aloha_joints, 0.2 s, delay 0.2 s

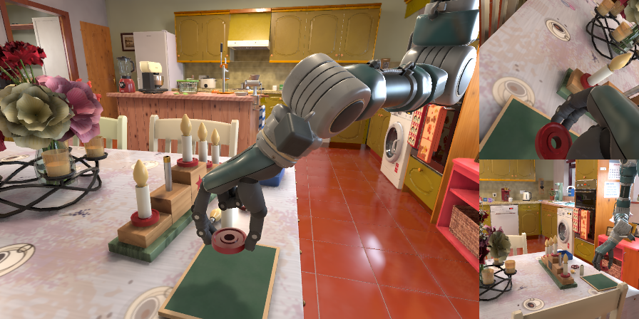R joints -8 14 -43 103 -28 -68 63, 363 -17 88, 1 0 -100, 98 -20 0, 43, tips 15 17 124, 24 74 125, 6 75 125, -10 41 58, -21 40 52. Torso joints 915. Base. Camera 314 284 297, 12 -95 -30, -99 -13 2
[-0.142, 0.240, -0.748, 1.802, -0.491, -1.188, 1.096, 0.45, 0.015, 0.017, 0.124, 0.024, 0.074, 0.125, 0.006, 0.075, 0.125, -0.010, 0.041, 0.058, -0.021, 0.040, 0.052, 0.915, 0.000, 0.000, 0.000]

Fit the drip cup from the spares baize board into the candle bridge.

[-0.026, 0.358, -0.602, 1.909, -0.225, -1.257, 0.923, 0.29, 0.016, 0.032, 0.122, 0.023, 0.067, 0.124, 0.006, 0.068, 0.123, -0.010, 0.041, 0.057, -0.021, 0.041, 0.052, 0.915, 0.000, 0.000, 0.000]
